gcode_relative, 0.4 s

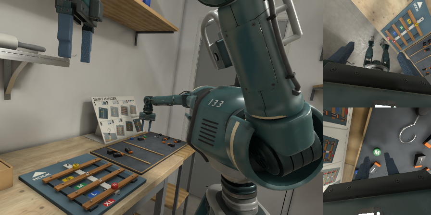R 271 -730 66, 0 0 -100, -100 -2 0, 36. L 468 112 454, 0 0 -100, 0 -100 0, 110. Base. Camera 317 542 425, -11 -98 -15, -99 9 13

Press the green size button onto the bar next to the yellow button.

T1 G91 G1 X1.2 Y1.4 Z-35.6 A0.0 B0.0 C0.5 S36.5
